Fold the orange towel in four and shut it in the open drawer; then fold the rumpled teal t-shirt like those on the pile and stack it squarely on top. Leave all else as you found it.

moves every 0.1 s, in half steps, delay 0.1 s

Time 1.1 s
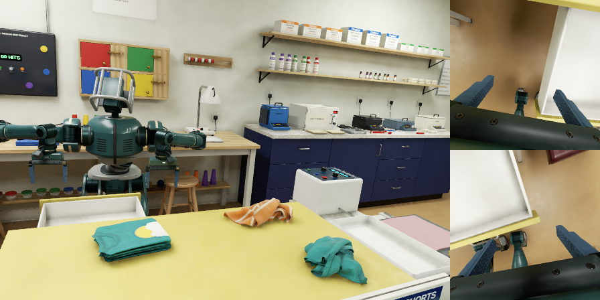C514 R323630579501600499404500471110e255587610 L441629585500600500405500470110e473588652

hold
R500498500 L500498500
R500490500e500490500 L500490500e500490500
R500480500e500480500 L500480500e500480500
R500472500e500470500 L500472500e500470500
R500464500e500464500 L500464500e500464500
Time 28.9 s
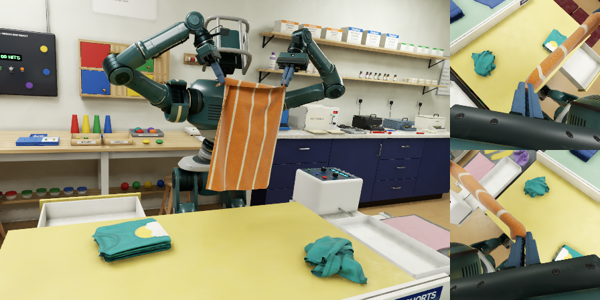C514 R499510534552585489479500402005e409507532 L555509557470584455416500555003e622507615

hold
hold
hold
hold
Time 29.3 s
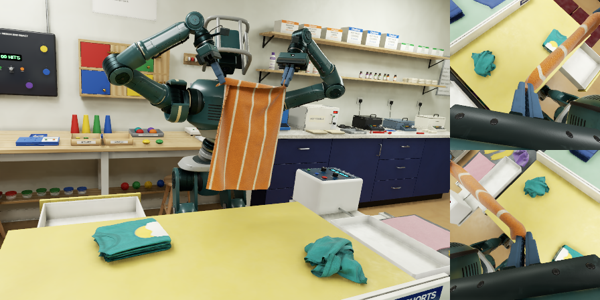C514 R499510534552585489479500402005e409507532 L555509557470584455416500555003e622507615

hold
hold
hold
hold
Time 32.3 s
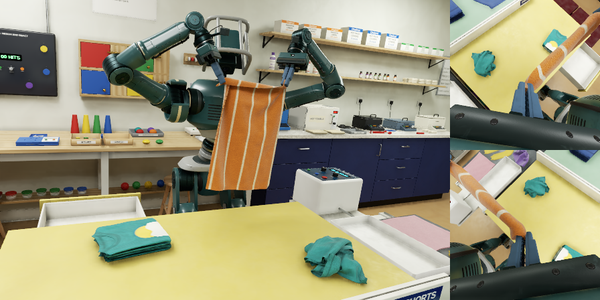C514 R499510534552585489479500402005e409507532 L555509557470584455416500555003e622507615

hold
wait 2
R492506506 L502508510
R486512517500504503500 L495514523
R478524532502506504500 L487526537504498496500
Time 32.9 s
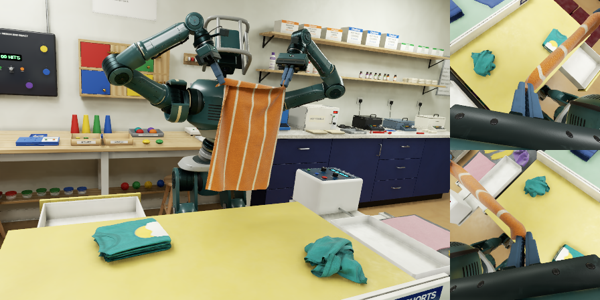C514 R498511537551585488478500402005e408507533 L554511559470584455416500555003e622508616

R473534543502506504500 L483536547506496494500
R471540544502506504500 L481544549506496494500
R475544540502508507500 L484546543506496494500
R481548529502508507500e479506513 L488550533507496496500e505502513
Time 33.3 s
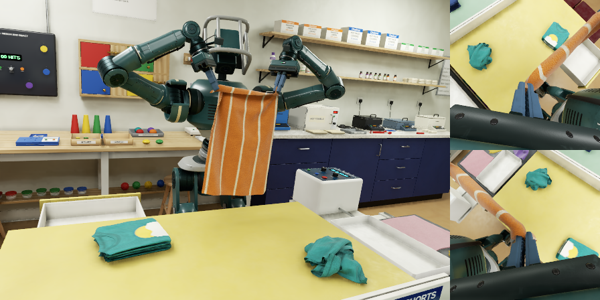C514 R493518545549586488476500403005e404509534 L549518568473586457415500553003e623509618

R485548519503506506500 L493552524507496496500
R487550510503506506500 L497552514508496494500
R492554500503508508500 L503554503507496493500
R500556486502508510500 L508558491510494493500
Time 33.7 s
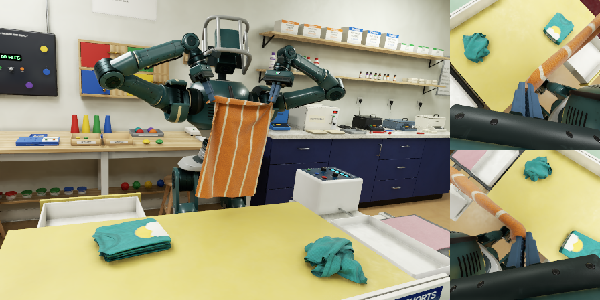C514 R491530549545588487472501404005e401512536 L547530572476588460414500551003e624511620

R505558477502506510500 L514560483510494493500
R506556470503506511500 L518558476510494493500
R508552466503508511500 L519552471510496493500e498512487
R509546462503508511500e514506488 L520548467511496491500
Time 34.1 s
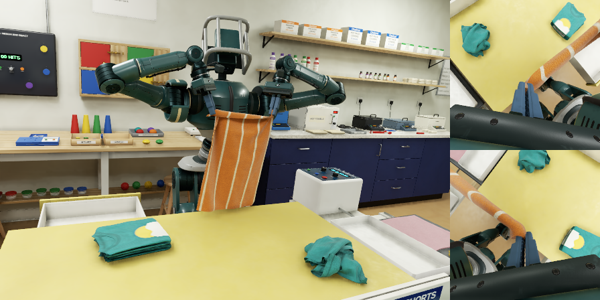C514 R493542544538592488468501405005e403516533 L549542567480591465412500548003e625515617

R510542457503506511500 L522544463511494491500
R510540452503506511500 L524540457511494491500
R512538447502508513500 L526538453511494491500
R513536446502508513500 L527538451511494491500
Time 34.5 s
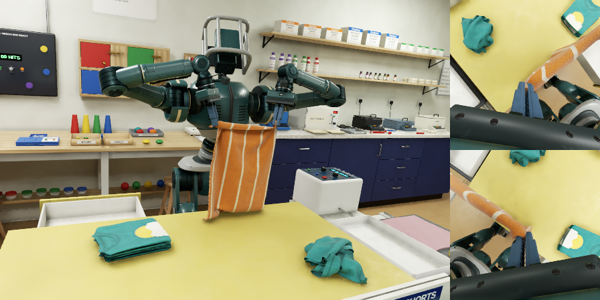C514 R497550535531594489465501406005e407518529 L553550557485594471410500544003e623518611

R514536445502508513500 L529538453511494491500
R513538446503508511500 L527538454510494493500
R512540447503506511500 L526540456510494493500
R510540449502506510500 L526540456510496493500
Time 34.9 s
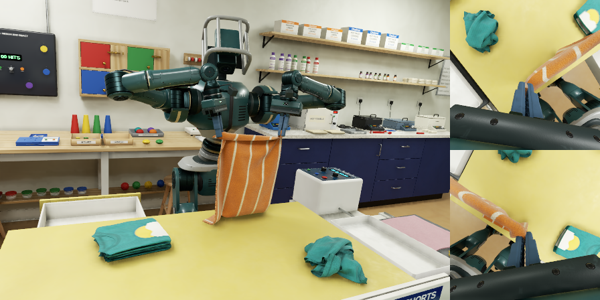C514 R501558525525597492462502407005e413520525 L557558547489596476409499541003e622521605

R512540450502506510500 L527540457510496493500
R512540450502506510500 L526540458510496493500
R510540449502506510500e528506488 L527542457510496493500
R510540449500506511500 L527542457508496491500
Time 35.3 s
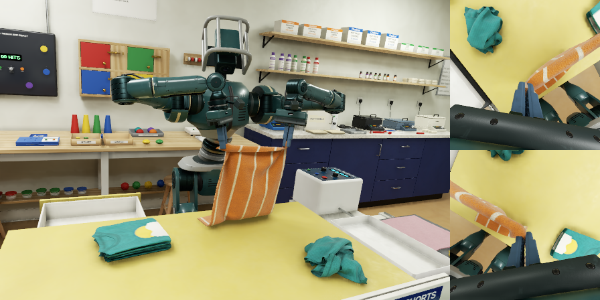C514 R504564516520598493460502408005e418523523 L561565539491598481408499539003e620524600

R510540449500506511500 L527542457507496493500
R510542449502506510500 L527542460508496494500e484510473
R510544449502506510500 L529544458510496493500e482508472
R507544449500506508500 L529542458508496491500e481512471
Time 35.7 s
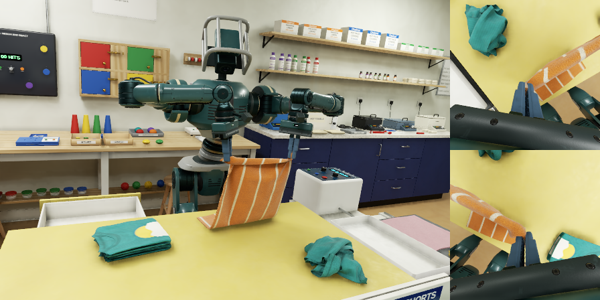C514 R508573506514599495458502409005e426526520 L565574528494599487407499537003e616527593

R507544449500506508500 L527544460507496493500e482512475
R507544452500506508500 L526544461506496494500
R507544452499506510500 L527544460507496493500
R507544452499506510500 L527544463507496493500
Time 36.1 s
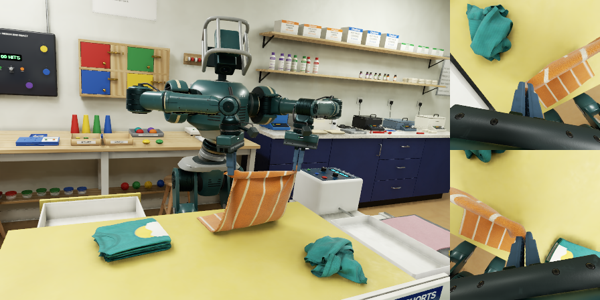C514 R512582496511599497456502410005e433530518 L569582519495599490406499535003e612530587

R505544455500506508500 L528544465507496493500
R501534465 L523534475
R497522475499504507500 L519522485504498496500
R493514485 L515514495
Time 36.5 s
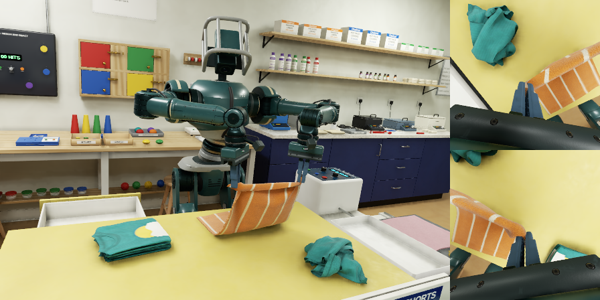C514 R514588490508600498454502411005e439532517 L571588513496600493406499533003e608533583

hold
hold
hold
hold
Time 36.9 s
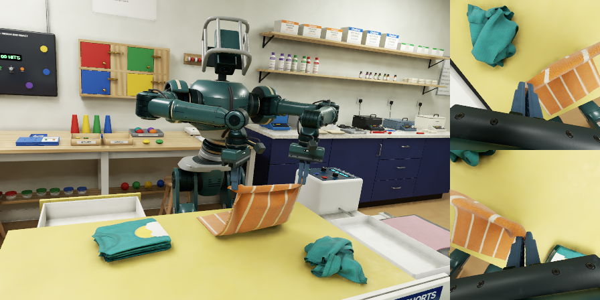C514 R514589490508600498454501411005e439533517 L571589512496600493406499533003e608533583

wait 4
R487506499 L507506510504500493500
R485508505499500507500 L503508520
R481512515500498508500 L495512534507504493500
R478516523500496511500 L488516544510506493500
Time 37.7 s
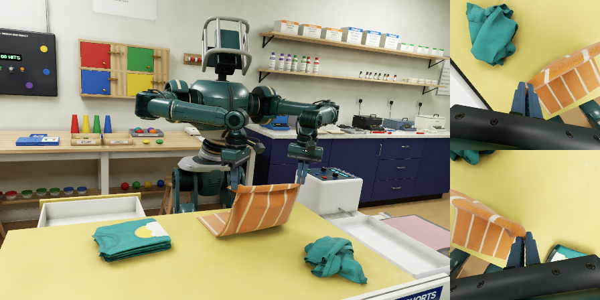C514 R514589491506600498455501410005e439533517 L570589515497600493406500534003e609533584

R474518530500496511500 L484520551511506491500
R474520536500496511500e487494502 L483520556511506491500
R474520539500494511500 L484518557508506494500
R473518540500492508500 L484518557506508494500
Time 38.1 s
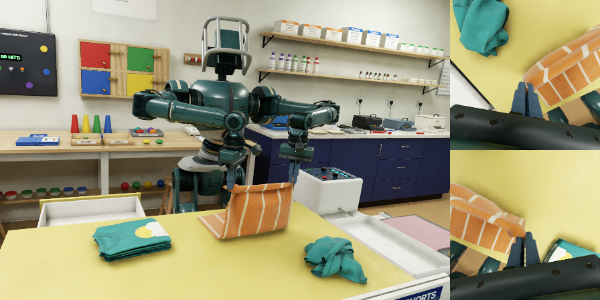C514 R510592499501600499460500409005e436532517 L565592525501600499408501539003e611534586

R470518546500492506500 L484520557504508496500
R469518547499492504500 L481518557503510497500
R469518550499492504500 L484518557503510497500
R469520550499492504500 L484520557503510497500
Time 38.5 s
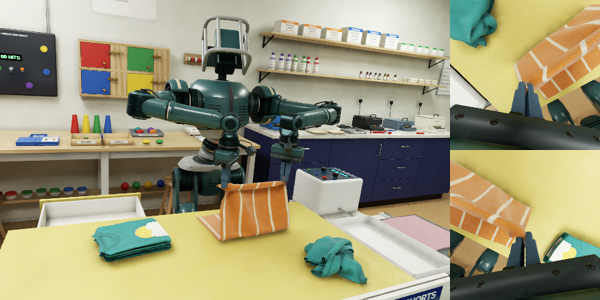C514 R506595509500600500465500406005e432533518 L560595535501600500410501544003e613535588

R469522547500492503500 L486522555504510496500
R469524547500492503500 L486524553504510496500
R471528544499490504500 L487528551503510497500
R473532543499490504500 L488532550503510497500
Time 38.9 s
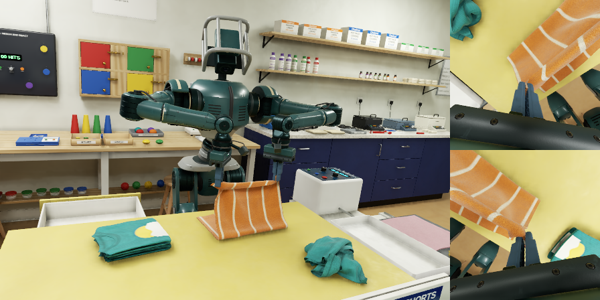C514 R501599520500600500472500404005e426535519 L555599546501600500413501550003e615536591

R474536542499490504500 L487538548503512497500
R473540540499490504500 L487542548503512497500
R474542536500490503500 L490542545503512497500
R477542533500492503500 L491542541503510497500
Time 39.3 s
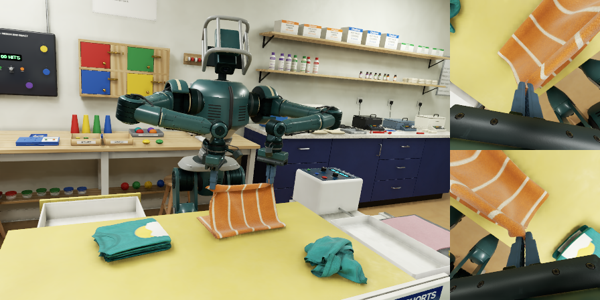C514 R496606530500600500480500402004e422539521 L551607557501600500418501558003e616541593

R479534525499494504500 L495534531503508497500
R486524514499496504500 L499524521
R490514504
L506508508503502494500
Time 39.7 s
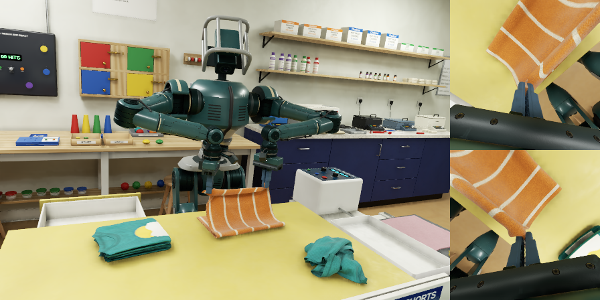C514 R494612535500600500484500401004e422542521 L549612562501600500421500561003e616544593

hold
R491504497 L506504506
hold
hold
R497496492499500501500 L508496500501500499500
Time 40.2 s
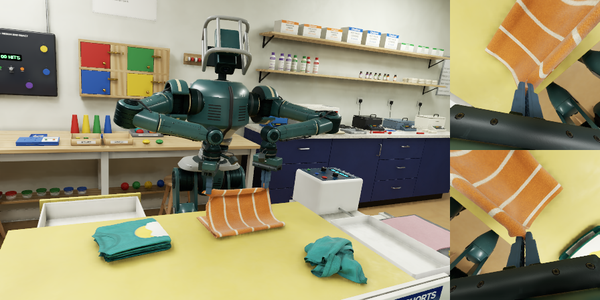C514 R494612536500600500484500401004e421542521 L549612562501600500421501561003e615544592

R503488486 L513488493501496499500
R509476476e508476494 L515474484500492497500
R516464466497502500500e513472495 L519462474499488499500e506470503
R520460461497504500500 L522458468499486499500e503472503
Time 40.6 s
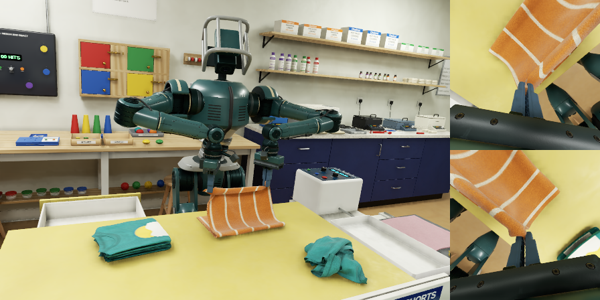C514 R496608532501600500484500401004e422538520 L550608559501600499418501558003e616540593

R525460460499504499500e513482493 L522460463499484499500e504476501
R527464457497502497500 L523466461499484501500
R526470456497502497500 L522468460497484503500
R526474456500504497500 L523472458496484502500
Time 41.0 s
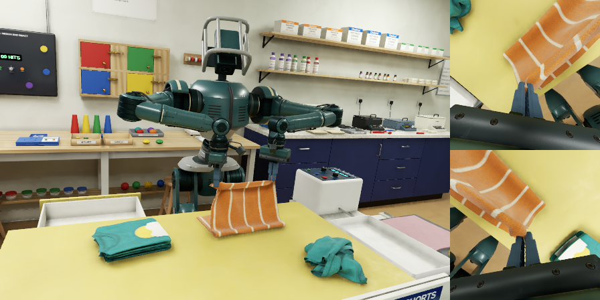C514 R502599524503600499482499402004e425534519 L555599551499600497412500548003e617536594

R527482454500504497500 L524482457497484500500
R527488451498506496500 L524488454496484502500
R529494450497508494500 L524492451494486500500
R530498448497510494500 L527496448494486500500
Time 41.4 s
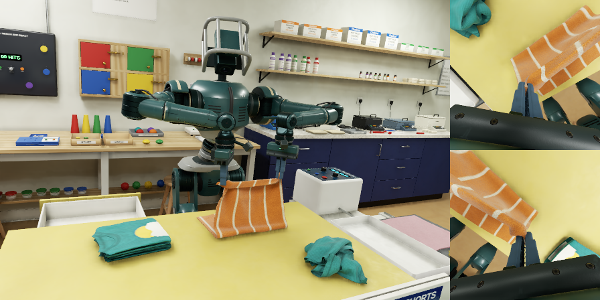C514 R507595515506600499478500402004e428534519 L559595542498600495408500539003e617535594

R530498446497512494500 L527498446493486502500
R530498443496514493500 L528498444493486502500
R530498443496514493500 L530498443493486502500
R528498444497514494500 L530498443493486502500
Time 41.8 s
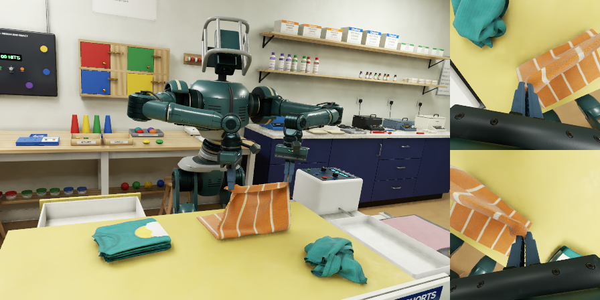C514 R514594502511599495469499405004e435535517 L566594529498599489404501528003e615536592

R528500444497514494500 L528500444493486502500
R529502447496514493500 L527502448493486502500
R526506450496514493500 L527504451492488500500
R527516448494514492500 L527516448490488502500
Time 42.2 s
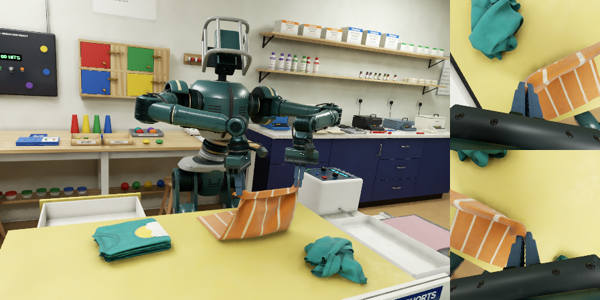C514 R520594490515599492459499409004e441536517 L572595517498599484402501518003e613537589

R529530447494512492500e528510499 L529530447490486502500
R529540447494512492500e530518501 L529542447492486500500
R524546449494514492500e533524501 L526546450490488499500
R520548456494514492500e524530504 L522548457489488500500
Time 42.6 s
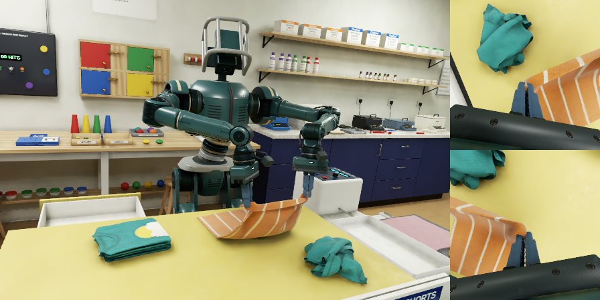C514 R526601479520597488451499413004e448540517 L578601506499597477400501508003e610541585

R516546466494512492500e518528504 L518546467489488500500
R508540483497508494500 L510542484494492500500
R499532501500504500500 L500534503500496500500
R485528527503498506500 L486528529507502498500
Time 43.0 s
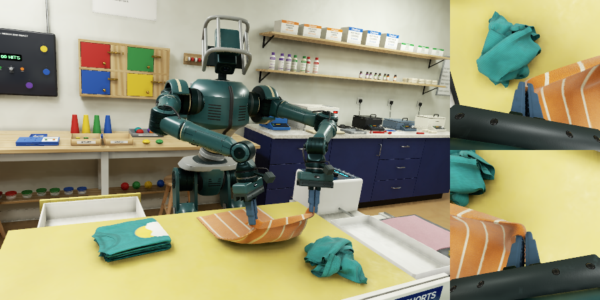C514 R529611473523596484445499416004e451545517 L581611500500596472400501502003e608546584

R473522549504492510500 L477524550511508500500
R466518559506490511500 L470520560513510498500
R467514560507490510500 L470514560513512498500
R469512556507488510500 L472512559511512500500
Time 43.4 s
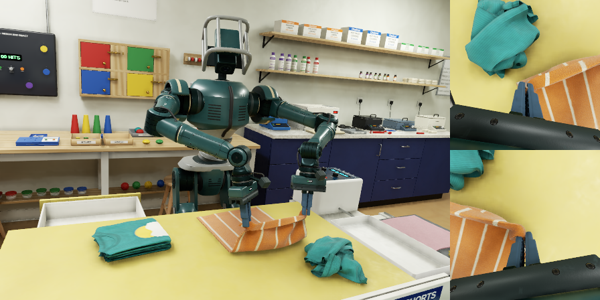C514 R524616483518598488450498413004e445546517 L575616511500598479400502508003e611547587

R469510553504488510500 L473510557510512498500
R470508554504488510500 L474508556510514498500
R470506554504486510500 L474506553510514498500
R469506553503486508500 L473508554510514498500
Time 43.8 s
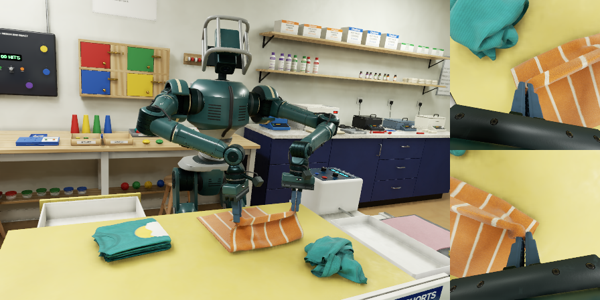C514 R517618495512599493459499409004e439545518 L569618523499599486402501518003e613547590

R469506553504486507500 L473508554510514498500
R469506553503486508500 L473506554510514498500
R470506554503486508500 L473506554508512497500
R470506554503488508500 L473506554507512498500
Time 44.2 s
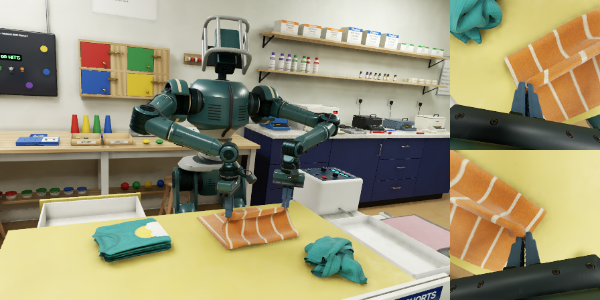C514 R511619507507600496468499405004e434545518 L563619535499600493404501527003e614547592

R469506553503488508500 L473506554507512498500
R469504553503488508500 L473506554508514497500e501494499
R470506552502488507500 L473506554507514496500
R470508552502488507500e490494502 L474508553506512497500
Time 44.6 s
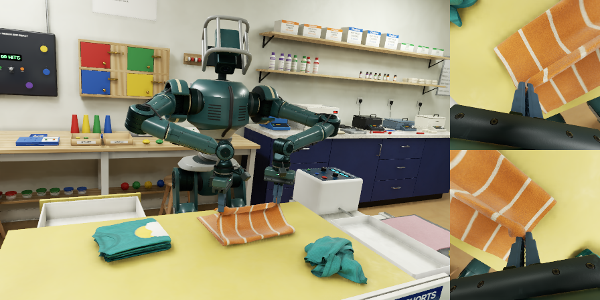C514 R504620519502600498477499403004e430545519 L557620546500600498407501536003e615547592

R470508552502488507500 L474510553507512498500
R471512550502488504500 L474514553504510498500
R473518549500490503500 L474516550501508499500
R473520549501492501500 L476520549500508500500
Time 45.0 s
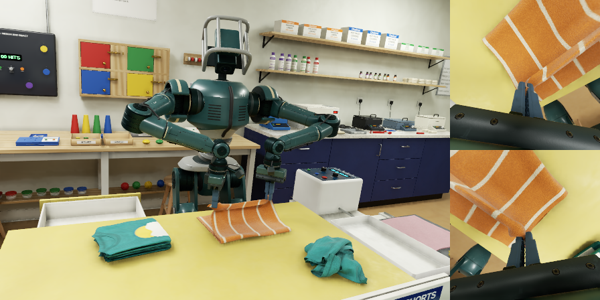C514 R498623530499600499485499401004e427545520 L551623558501600501410501543003e614549592

R476520543501494501500 L480522544501508501500
R481518532500496500500 L485518533
R488512519499496501500 L491512521501504499500
R493506507 L496506510
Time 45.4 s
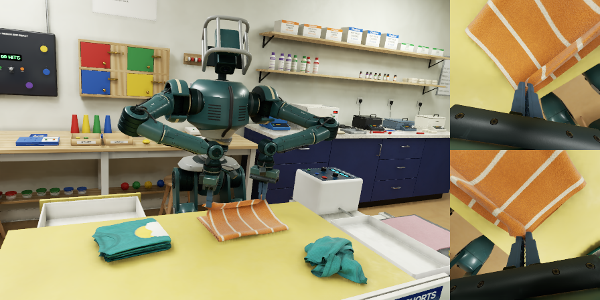C514 R494627538500600499489499401004e425548521 L547627566501600501412500547003e614552593

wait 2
R499502499
hold
R497504503500500497500 L497504503496500502500
R496508507498502493500 L495508509493500504500
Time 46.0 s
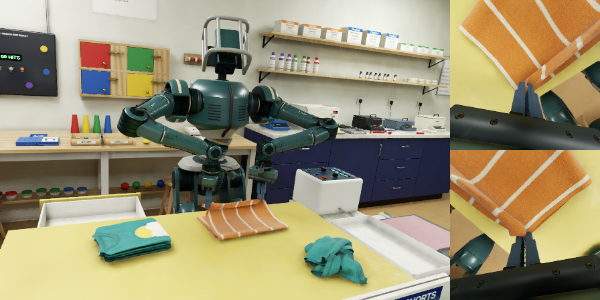C514 R494627539499600499489499401004e425548521 L547627567501600501412500547003e614552592

R493516513498502487500 L493516516487500507500
R492522517500504480500 L492522520482500510500
R493526516498504476500 L489528520478500512500
R493530513497502475500 L490530516478502512500
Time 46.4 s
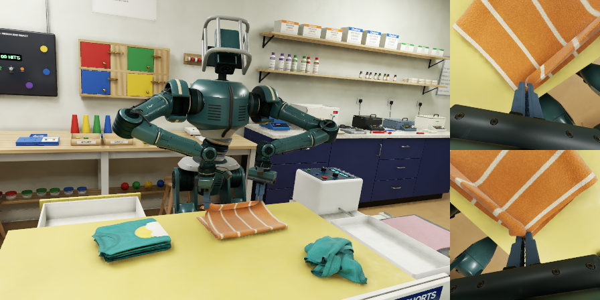C514 R492631542511599499487500401004e416551524 L545631571495599490412500547003e617557600

R496534510498502473500 L492532512476502513500
R497534506497502475500 L495532509476500513500
R499526501497500480500 L494526506482500510500
R500516500497500486500 L497518503489500506500
